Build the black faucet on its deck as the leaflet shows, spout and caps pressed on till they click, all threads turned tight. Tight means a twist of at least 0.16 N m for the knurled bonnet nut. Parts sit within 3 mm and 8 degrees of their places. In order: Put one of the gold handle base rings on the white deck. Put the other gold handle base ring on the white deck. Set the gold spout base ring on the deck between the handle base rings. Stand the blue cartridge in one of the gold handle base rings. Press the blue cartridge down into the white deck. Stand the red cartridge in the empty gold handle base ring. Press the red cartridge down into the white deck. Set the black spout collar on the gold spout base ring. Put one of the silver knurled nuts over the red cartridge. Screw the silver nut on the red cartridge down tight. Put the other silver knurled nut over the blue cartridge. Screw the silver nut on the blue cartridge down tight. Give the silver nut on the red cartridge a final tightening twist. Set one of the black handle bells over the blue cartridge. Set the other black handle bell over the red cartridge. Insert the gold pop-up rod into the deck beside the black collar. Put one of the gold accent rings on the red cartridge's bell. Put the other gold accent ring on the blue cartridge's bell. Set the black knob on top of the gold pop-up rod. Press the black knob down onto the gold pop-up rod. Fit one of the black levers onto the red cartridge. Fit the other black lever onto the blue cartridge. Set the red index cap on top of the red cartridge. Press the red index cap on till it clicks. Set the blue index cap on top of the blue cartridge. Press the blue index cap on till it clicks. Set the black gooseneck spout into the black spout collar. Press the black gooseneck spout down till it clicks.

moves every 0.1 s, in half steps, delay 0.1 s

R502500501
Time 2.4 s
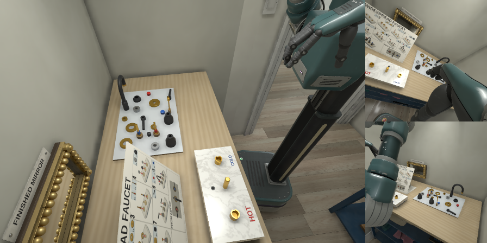C547 R581562355500600499400501510096t515488623i521606624m504606625r487607622l472604602e575511430

E490491
E468470
E443448
E432438
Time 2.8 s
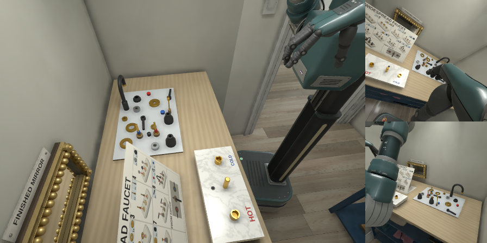C547 R581562355501600499400501510096t515488623i521606624m504606625r487607622l472604602e575511430

E444449
hold
hold
hold
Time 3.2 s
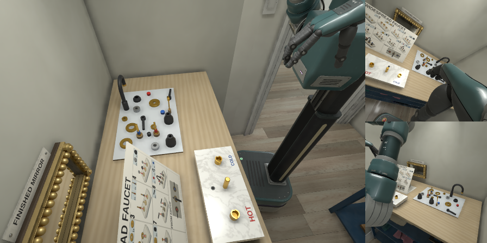C547 R581562355501600499400501510096t515488623i521606624m504606625r487607622l472604602e575511430

hold
hold
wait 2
B501505505
B505516516
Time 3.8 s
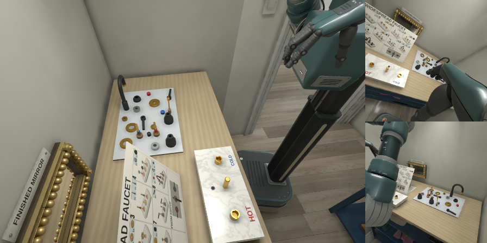C547 R581562355500600499400501510096t515488623i521606624m504606625r487607622l472604602e575511430

B509531531
R500502488 B512543543
B513550549
B513551550
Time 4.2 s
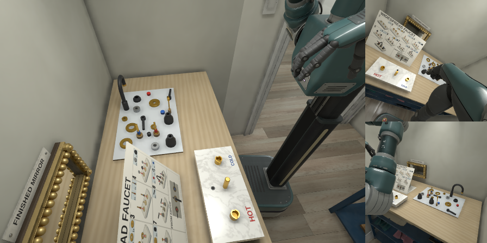C547 R582562338501600499400501500096t515488623i521606624m504606625r487607622l472604602e570511414

B511546545
B509536536
B505521522
hold
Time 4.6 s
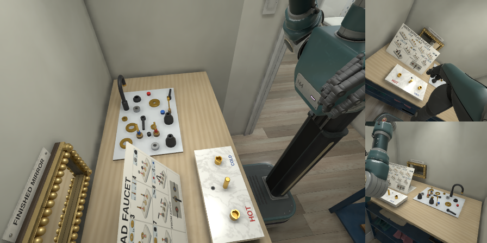C547 R585563313501600500401501488096t515488623i521606624m504606625r487607622l472604602e564511387

hold
hold
hold
hold
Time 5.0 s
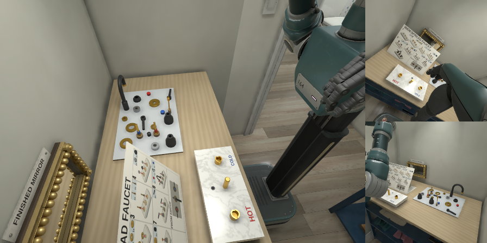C547 R586562315501600499401500488096t515488623i521606624m504606625r487607622l472604602e563511386

hold
hold
hold
hold
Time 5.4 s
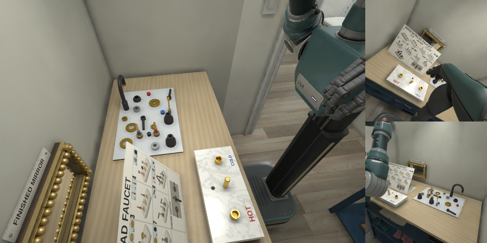C547 R585562314501600499401501488096t515488623i521606624m504606625r487607622l472604602e563511385

R502502500
R502510500e500510500
R502524500e500524500
R502538500e500538500
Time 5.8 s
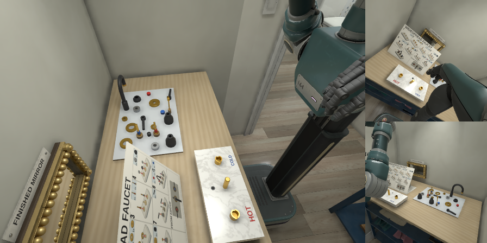C547 R585564314501600499401501488096t515488623i521606624m504606625r487607622l472604602e563512385

R502548500e498546500
R504554501e499548498
R503550503e498546500
R503544503e500544500
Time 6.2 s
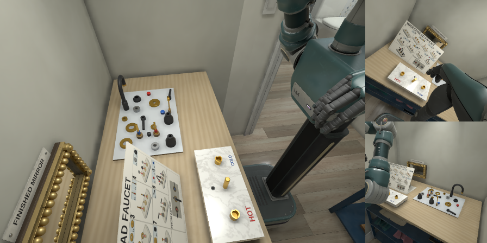C547 R585574314501600499401501488096t515488623i521606624m504606625r487607622l472604602e563520385

R502544500e500544500
R502544500e500544500
R502544500e500544500
R502540500e500544502
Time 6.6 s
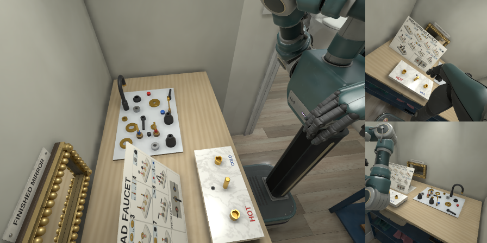C547 R585583314501600499401501488096t515488623i521606624m504606625r487607622l472604602e563529384

R504544501e500546500
R504544501e500546500
R502544500e500546500
R502538500e500544502
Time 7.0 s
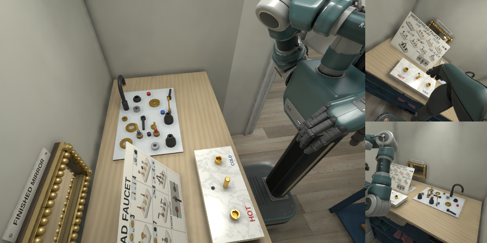C547 R586592314501600499401501488096t515488623i521606624m504606625r487607622l472604602e563539384

R501530502e501538502
Re501522502
R502504500
hold
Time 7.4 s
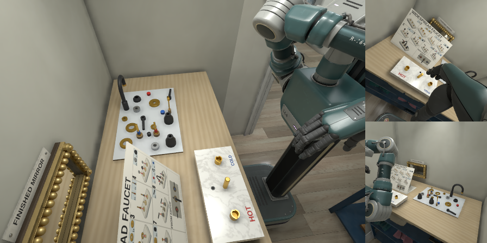C547 R585597314501600499401501488096t515488623i521606624m504606625r487607622l472604602e563546385

hold
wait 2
Rm500497500
Ri498500500m500480498r500487501l500497502
Ri496500500m500453483r500460494l502476507
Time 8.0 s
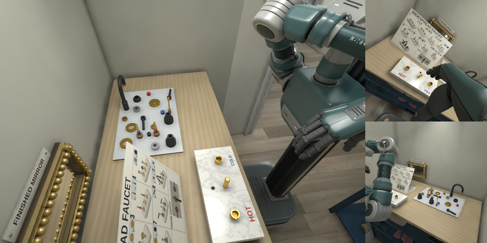C547 R585597314501600499401501488096t515488623i521606624m504606625r487607622l472604602e563546385

Ri495500500m502444459r502439468l506444494
Rm503461454r503449451l507439465
Ri498500500m502485467r502476453l504462454
Rr501496474l501491465
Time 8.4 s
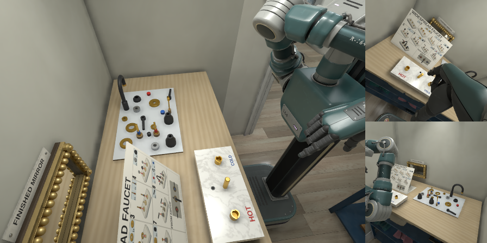C547 R585597314501600499401501488073t515488623i516605624m506546588r489545592l477548596e563546385

Rl500500488
Rt500501500i500499500l501501495
R492496506t500506501i500493501e501492515
R476492513t500512501i500489501e502482533
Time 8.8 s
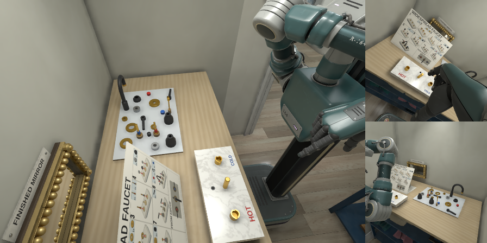C547 R585597314501600499401501488071t515488623i516605624m506544575r490540567l478538562e563546385

R449500523498500500500t500514501i500486498e500474560
R426514534496500499500t500513495i500486491e498472578
R408526540494500499500t500512489
R404534543494500501500t500506492i500496492
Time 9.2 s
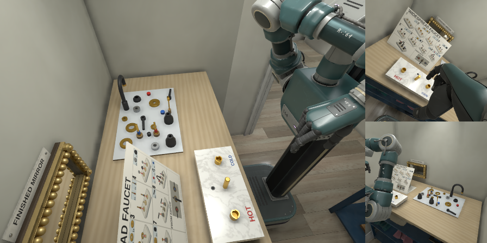C547 R576598318501600498401501488047t515503624i516587622m506544575r490540566l479539560e563542395

R402540541t499502495i499498495
R404542541496500501500t500502498i500498499
R408542540494500499500t500509497i500492499m500500498r500500498l500500498
R408542542t500502497i500499500m500499500r500500499l500500499
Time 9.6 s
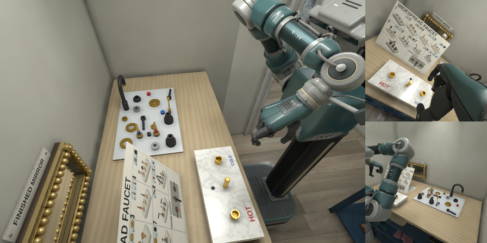C547 R555606326501600494401501488038t515510615i515582614m506544575r490540566l479539560e552547409

R406544540496500501500t500505499i500494498m500500499r500500499l500500499e458540564
R404544539496500501500t501510499i502490497m500500497r500500497l500500498e464540564
R406544540496500501500t500497499i500503499m500500501r500500501l500500501
R406542540494500501500
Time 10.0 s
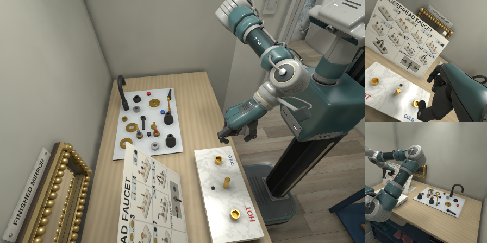C547 R535615334502600491401501488026t515518613i516574612m506544573r490540564l479539559e543555422

R407544538m500500502
R405544537496500501500
R405544537496502501500e482548549
R405542537494502501500e487546548
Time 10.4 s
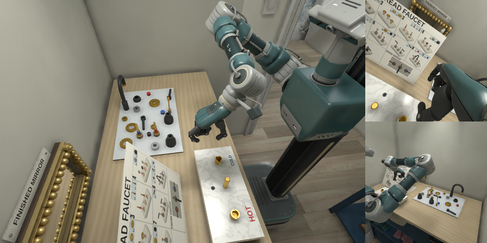C547 R515624343502599488401501487035t515512612i515581612m506543574r490540566l478539560e536566434

R407542538494500501500e488546542
R407544538e487550538
R404544539496500501500e488548532
R405542537494500501500e489548528
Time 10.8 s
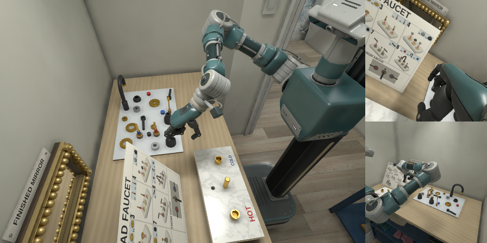C547 R495633351503599484401501488036t515512612i515581612m506543574r490540566l478539560e534576443

R405542537494500501500e489546520
R407544538496500501500e489546514
R407544538496500501500e488546507
R405544537494500501500e487544501
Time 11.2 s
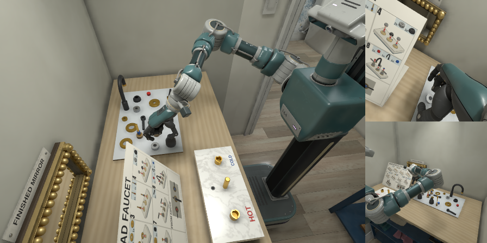C547 R475642359503598481401500488036t515512612i515581612m506543574r490540566l478539560e532585447

R405544537494502501500
R405544537494502501500
R407546536
R407546536496500501500
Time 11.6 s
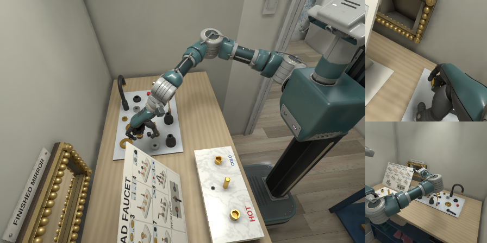C547 R455652367503597477401501488036t515512612i515581612m506543574r490540566l478539560e529594447

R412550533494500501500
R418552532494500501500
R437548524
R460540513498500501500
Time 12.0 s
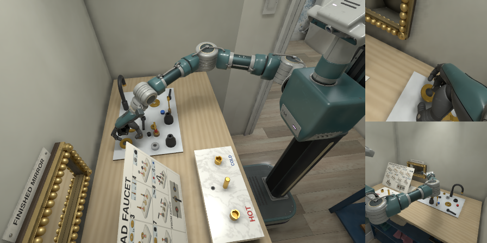C547 R437662375504596474401501488036t515512612i515581612m506543574r490540566l478539560e526606440

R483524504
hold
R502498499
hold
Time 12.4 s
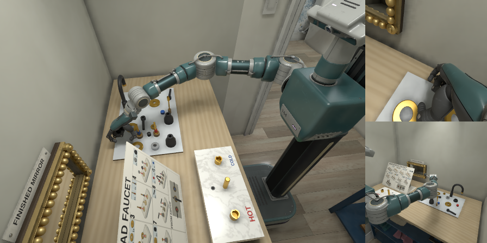C547 R431668378504596473401500488036t515512612i515581612m506543574r490540566l478539560e524612436

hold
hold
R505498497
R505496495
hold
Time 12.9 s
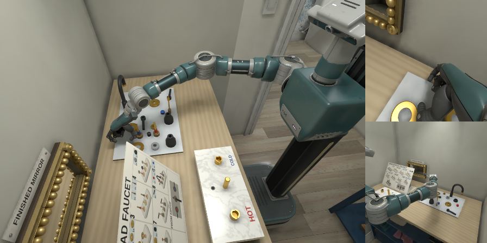C547 R431668377503596473401500488036t515512612i515581612m506543574r490540566l478539560e525612436

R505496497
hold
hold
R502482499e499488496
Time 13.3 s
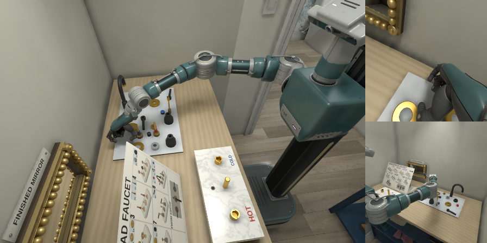C547 R431668377503596473401500488036t515512612i515581612m506543574r490540566l478539560e525611436

R502464499
R505450497500490500500
R511456498500480500500
R519470496500470500500
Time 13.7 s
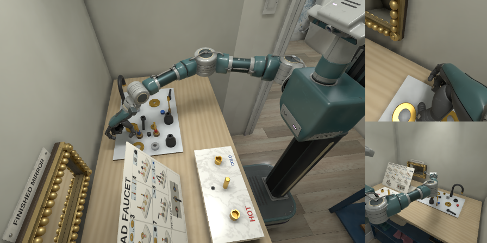C547 R431661377505596473401500484036t515512612i515581612m506543574r490540566l478539560e525608436

R530486493500464500500
R537502490500460500500
R537510490498460500500
R537516490498460500500
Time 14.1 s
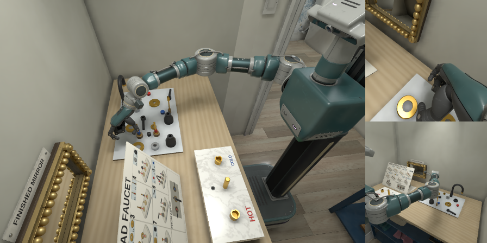C547 R437659376511596475409500459036t515512612i515581612m506543574r490540566l478539560e525610439

R535518492500460500500
R530522493500458500500
R527526492500460500500
R520530492500462500500
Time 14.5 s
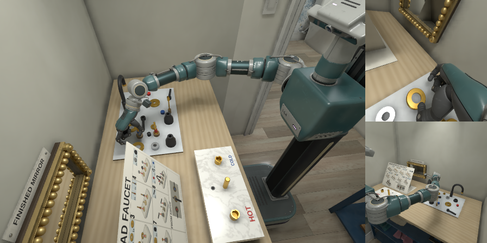C547 R443663375518596479424500435036t515512612i515581612m506543574r490540566l478539560e525615439

R516528493500466500500
R509518496500478500500
R506506499500490500500
hold
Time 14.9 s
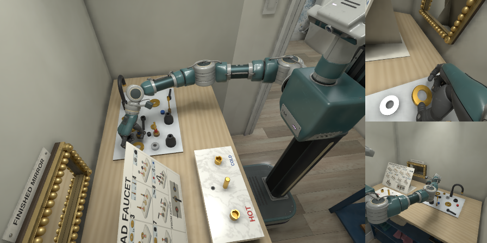C547 R446668374522596483438500421036t515512612i515581612m506543574r490540566l478539560e524619433

hold
R502498499
hold
R503506497
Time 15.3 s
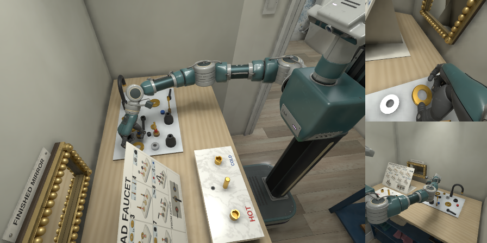C547 R446668374522596483438500421036t515512612i515581612m506543574r490540566l478539560e524620432

R503522497
R503532495
R503532495
R503528497e499508485
